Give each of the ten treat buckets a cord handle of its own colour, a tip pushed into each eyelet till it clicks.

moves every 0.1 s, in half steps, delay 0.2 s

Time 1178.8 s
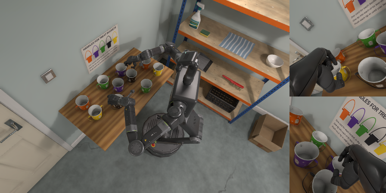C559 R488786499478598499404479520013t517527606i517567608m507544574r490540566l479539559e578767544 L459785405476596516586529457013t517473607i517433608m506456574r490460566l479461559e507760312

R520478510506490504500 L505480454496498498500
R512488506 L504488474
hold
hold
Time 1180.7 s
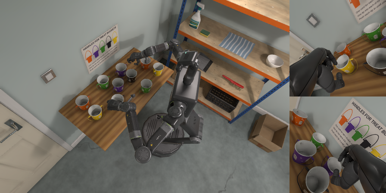C559 R493780502475597503404474511013t517527606i517567608m507544574r490540566l479539559e587761548 L461781392477597512587526457013t517473607i517433608m506456574r490460566l479461559e516753301

hold
hold
hold
hold
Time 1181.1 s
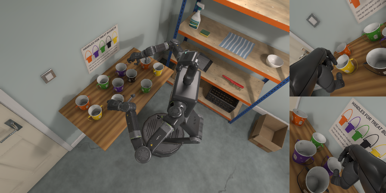C559 R493780502475597503404474511013t517527606i517567608m507544574r490540566l479539559e587761548 L461781392477597512587526457013t517473607i517433608m506456574r490460566l479461559e516753301

done
